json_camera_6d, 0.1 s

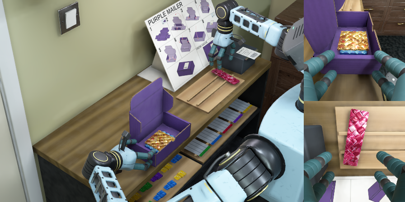R 278 -164 1858, -1 80 60, -62 47 -63, 68, tips 18 -42 131, 19 42 131, -19 42 131, -19 -42 131. L -34 163 1482, 55 -9 83, 79 38 -49, 60, tips 19 38 131, 19 -38 131, -19 -38 131, -19 38 131. Base. Camera 1879, 1 -80 -61
{"right": {"position": [0.278, -0.164, 1.858], "rotation": [0.783, 0.380, -0.493, -0.622, 0.470, -0.626], "gripper": 0.068, "thumb": [0.018, -0.042, 0.131], "index": [0.019, 0.042, 0.131], "middle": [-0.019, 0.042, 0.131], "ring": [-0.019, -0.042, 0.131]}, "left": {"position": [-0.034, 0.163, 1.482], "rotation": [0.269, -0.922, -0.278, 0.789, 0.376, -0.485], "gripper": 0.060, "thumb": [0.019, 0.038, 0.131], "index": [0.019, -0.038, 0.131], "middle": [-0.019, -0.038, 0.131], "ring": [-0.019, 0.038, 0.131]}, "base": [0.000, 0.000, 0.000]}

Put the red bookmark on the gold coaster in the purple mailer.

{"right": {"position": [0.277, -0.131, 1.884], "rotation": [0.778, 0.382, -0.498, -0.628, 0.467, -0.623], "gripper": 0.069, "thumb": [0.018, -0.042, 0.131], "index": [0.019, 0.042, 0.131], "middle": [-0.019, 0.042, 0.131], "ring": [-0.019, -0.042, 0.131]}, "left": {"position": [-0.032, 0.171, 1.488], "rotation": [0.281, -0.923, -0.262, 0.785, 0.378, -0.490], "gripper": 0.067, "thumb": [0.016, 0.043, 0.131], "index": [0.019, -0.038, 0.131], "middle": [-0.019, -0.038, 0.131], "ring": [-0.019, 0.039, 0.131]}, "base": [0.000, 0.000, 0.000]}
